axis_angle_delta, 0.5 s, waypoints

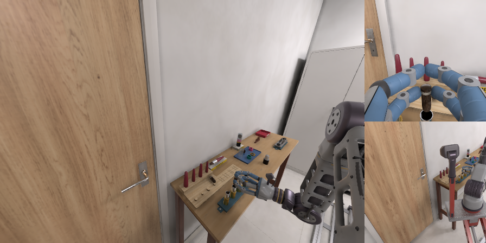R 765 -82 139, 61 79 -2, 79 -61 0, 0, tips 18 -7 146, 18 6 145, -18 15 146, -18 -13 146. Base. Camera 279 191 617, 94 1 -34, 1 -100 0

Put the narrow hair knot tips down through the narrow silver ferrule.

position: 0.0 0.0 -2.0; rotation: -1.00 0.09 0.00 0.1; gripper: 0.1; thumb: 0.0 0.1 -0.1; index: 0.0 -0.2 -0.1; middle: 0.0 -0.5 -0.2; ring: 0.0 0.5 -0.2
base: 0.0 0.0 0.0
